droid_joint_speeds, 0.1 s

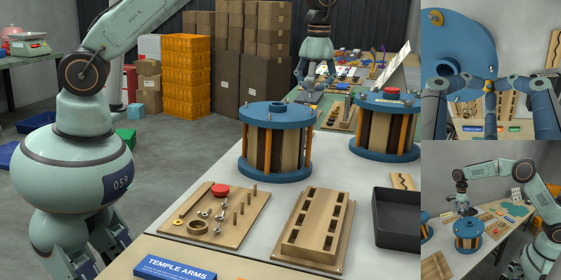R joints -29 34 67 -4 72 60, 516 281 248, -1 -1 -100, 87 -50 0, 17, tips 0 -19 133, 12 8 132, -14 8 133. Torso joints 271. Base. Camera 698 -905 516, -36 87 -33, 92 38 0

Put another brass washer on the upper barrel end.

[0.00, 0.05, 0.06, 0.00, -0.11, 0.01, 0.98, 0.000, 0.000, 0.000, 0.000, 0.000, 0.000, 0.000, 0.000, 0.000, 0.000, 0.000, 0.000, 0.00]
